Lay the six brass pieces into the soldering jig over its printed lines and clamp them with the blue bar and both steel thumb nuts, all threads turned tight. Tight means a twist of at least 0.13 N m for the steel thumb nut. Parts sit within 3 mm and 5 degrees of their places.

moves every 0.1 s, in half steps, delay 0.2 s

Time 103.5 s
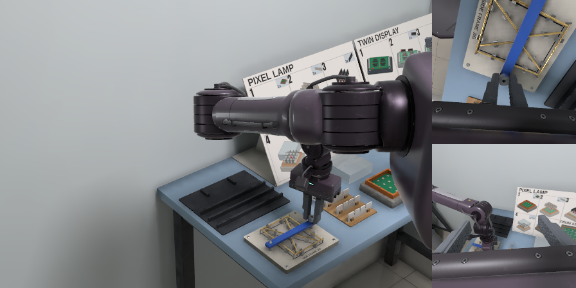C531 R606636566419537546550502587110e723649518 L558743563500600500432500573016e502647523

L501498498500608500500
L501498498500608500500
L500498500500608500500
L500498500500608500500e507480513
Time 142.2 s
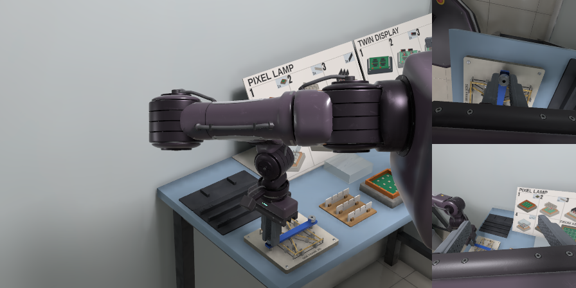C531 R606636566419537546550502587110e723649518 L532743543501600500458500591016e484639497

L500498497502606501500
L500498497500606500500
L500498497500604500500
L500498497502604501500
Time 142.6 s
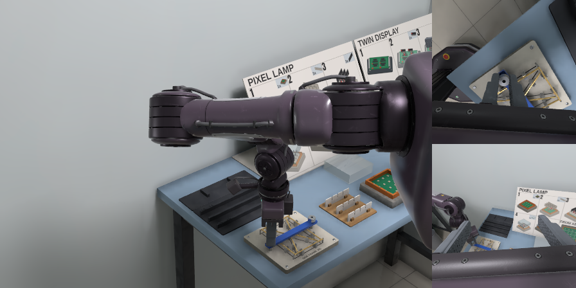C531 R606636566419537546550502587110e723649518 L532743543501600500536500593016e484638498

L500498497502604501500e504492511
L500498497502606501500
L500498497500606500500
L500498497500604500500
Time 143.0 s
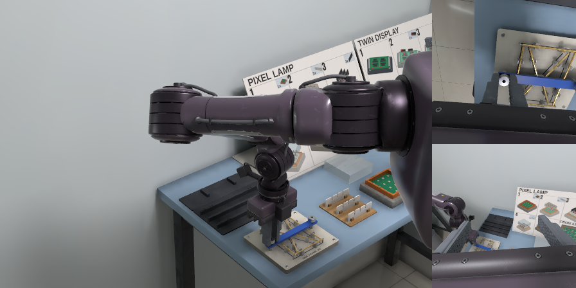C531 R606636566419537546550501587110e724649517 L532743543500600500588500547016e484636499

L500498497500604500500
L500498497502606501500
L500498497502606501500e502492510
L500498497500604500500
